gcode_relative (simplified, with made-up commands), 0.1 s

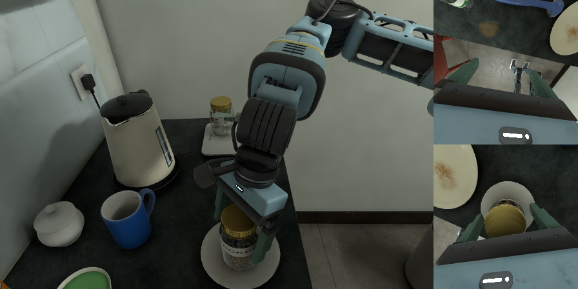R 542 -117 76, 23 17 -96, 62 -78 1, 98. L 440 346 240, 0 0 -100, 0 -100 0, 110. Camera 530 163 480, 10 -80 -59, -99 -6 -8

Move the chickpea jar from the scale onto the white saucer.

T1 G91 G1 X-1.9 Y-1.1 Z21.5 A0.0 B0.0 C0.0 S109.6
